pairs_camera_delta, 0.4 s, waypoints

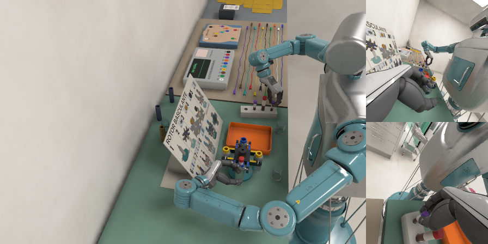R 422 -92 1445, 8 75 66, 54 52 -66, 8, tips 15 35 124, 24 57 126, 7 58 125. L 192 184 1066, 93 25 28, 0 74 -67, 26, tips 14 -27 124, 24 -67 126, 6 -68 126. Base. Camera 1020, -6 -73 -68

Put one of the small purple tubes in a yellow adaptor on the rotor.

R: position x=-2 y=-18 z=-19 grip=-8 thumb thumb_x=+1 thumb_y=+13 thumb_z=-4 index index_x=-1 index_y=-6 index_z=-2 middle middle_x=-1 middle_y=-6 middle_z=-2 | L: grip=+1 thumb thumb_x=+0 thumb_y=+0 thumb_z=+0 index index_x=+0 index_y=+0 index_z=+0 middle middle_x=+0 middle_y=+0 middle_z=+0
